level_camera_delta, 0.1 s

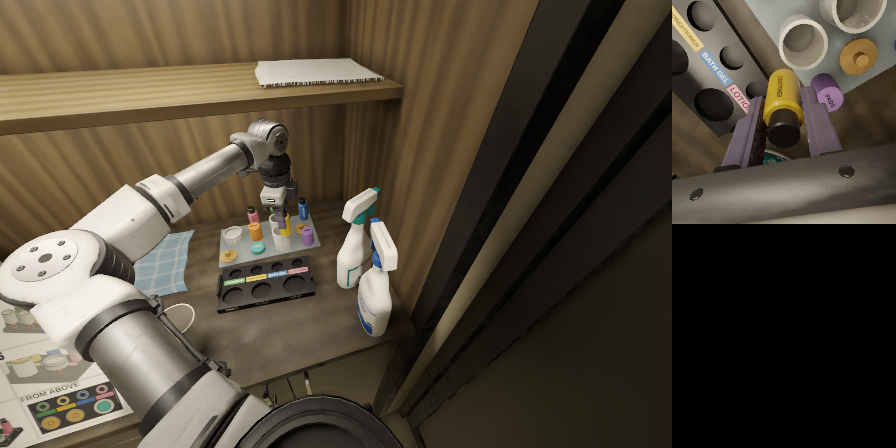R -139 429 496, -1 100 2, 9 -2 100, 29. Base. Camera 649, 0 67 74, 100 0 0

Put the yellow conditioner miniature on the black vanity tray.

R472517460499518499496 B500500500
